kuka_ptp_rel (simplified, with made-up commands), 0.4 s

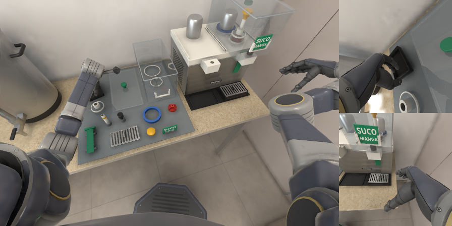R joints 22 71 53 49 -4 -103 -42, 588 -438 206, -3 50 -87, 100 5 0, 96, tips 15 -12 123, 21 106 124, 4 106 125, -13 107 122, -28 104 102. L joints 44 46 -51 69 -1 -81 36, 572 447 61, -18 23 -96, -78 -63 -1, 26, tips 15 -26 125, 24 -67 125, 6 -67 126, -10 -40 66, -21 -39 59. Torso joints 579. Base. Head 6 57. Camera 103 7 640, 54 5 -84, 10 -100 0

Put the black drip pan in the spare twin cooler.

R: PTP_REL {A1 -0.01, A2 -0.01, A3 0.01, A4 0.06, A5 0.01, A6 -0.05, A7 -0.01}
L: PTP_REL {A1 0.00, A2 -0.14, A3 -0.03, A4 0.33, A5 -0.11, A6 -0.24, A7 0.07}
L: GRIP(26.9)
